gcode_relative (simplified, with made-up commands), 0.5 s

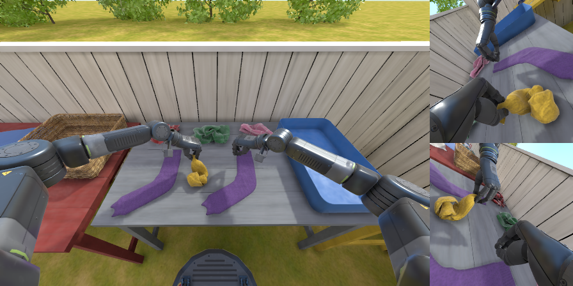R 538 -104 867, 15 19 -97, 60 76 24, 0, tips 14 43 123, 22 51 126, 4 50 126, -13 51 122, -27 53 110. L 517 92 858, 2 -6 -100, -32 95 -6, 1, tips 15 -34 124, 21 -51 126, 2 -48 126, -12 -47 122, -27 -49 109. Base. Head 0 43. Camera 96 0 1385, 70 0 -71, 0 -100 0

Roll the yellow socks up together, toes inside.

T1 G91 G1 X0.0 Y0.0 Z0.0 A0.0 B0.0 C0.0 S0.5
T2 G91 G1 X-36.3 Y-4.2 Z75.5 A-5.9 B-1.9 C-5.0 S0.0
